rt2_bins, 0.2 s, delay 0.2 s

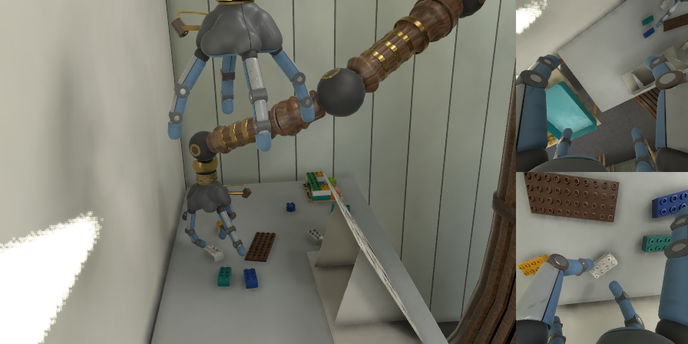R 754 -375 60, 0 0 -100, 92 38 0, 47, tips 0 -34 179, 145 0 158, 0 33 178, -145 0 158. L 773 153 551, 0 0 -100, 0 -100 0, 195, tips 0 110 179, 110 0 179, 0 -110 179, -110 0 179. Camera 964 912 769, -25 -90 -37, -96 28 -5

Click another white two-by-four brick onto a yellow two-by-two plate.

0 128 128 121 128 128 130 192 128 128 128 128 128 128 128 128 128 128 128 128 128 128 128 128 128 128 0 128 128 128 128 128 128 128 128 128 128 128 128
